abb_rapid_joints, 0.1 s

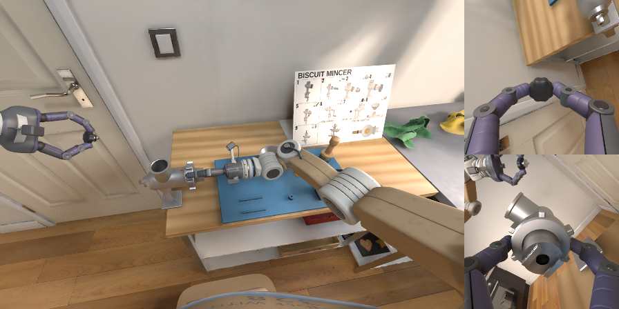R joints 45 4 -32 36 -73 28 140, 428 54 129, 0 100 0, 55 0 -84, 64, tips 0 -42 146, 0 39 146. L joints 97 67 -86 104 -54 9 110, 498 300 254, 49 -50 -72, -74 20 -64, 23, tips 0 19 145, 0 -20 146. Torso joints 496. Base. Head -9 49. Camera 100 -10 583, 65 -11 -75, -16 -99 0
T_ROB_R: MoveAbsJ [45.4,3.7,-32.3,36.1,-72.6,28.1,140.0], vmax, fine, tool0;
T_ROB_R: g_MoveTo 64.3;
T_ROB_R: Set_thumb [0.0,-41.6,145.7];
T_ROB_R: Set_index [0.0,39.3,146.3];
T_ROB_L: MoveAbsJ [96.9,67.0,-85.9,104.1,-54.2,9.0,109.8], vmax, fine, tool0;
T_ROB_L: g_MoveTo 23.0;
T_ROB_L: Set_thumb [0.0,19.4,145.1];
T_ROB_L: Set_index [0.0,-20.2,145.7];
Set_torso [496.0];
Set_base [0.0,0.0,0.0];
Set_head [-9.1,48.6];

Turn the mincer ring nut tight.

T_ROB_R: MoveAbsJ [45.4,3.8,-32.3,36.3,-72.7,28.2,139.7], vmax, fine, tool0;
T_ROB_R: g_MoveTo 65.7;
T_ROB_R: Set_thumb [0.0,-44.3,145.7];
T_ROB_R: Set_index [0.0,41.8,146.5];
T_ROB_L: g_MoveTo 8.0;
T_ROB_L: Set_thumb [0.0,-4.4,133.7];
T_ROB_L: Set_index [0.0,15.3,127.3];
Set_base [0.1,0.2,0.0];
Set_head [-8.9,48.6];
